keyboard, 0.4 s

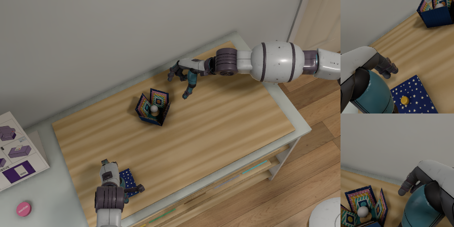R -73 1203 712, -47 82 -33, -58 0 81, 54, tips 22 7 153, 22 109 155, 9 54 93. L -305 1259 336, 0 100 -1, 43 -1 -90, 119, tips 21 13 152, 34 -129 154, 9 -129 154. Base. Camera 1342, -8 90 44, 100 9 0

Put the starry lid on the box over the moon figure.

L> f20 w2
